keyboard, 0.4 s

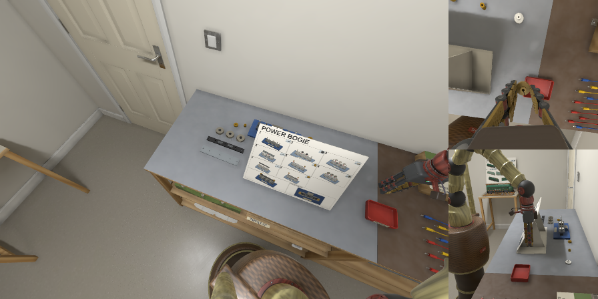R 649 719 231, -1 100 0, 98 0 -19, 30. Base. Camera 886, 0 87 49, 100 0 0

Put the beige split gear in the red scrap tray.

> d28 f66 s52 e10 x8
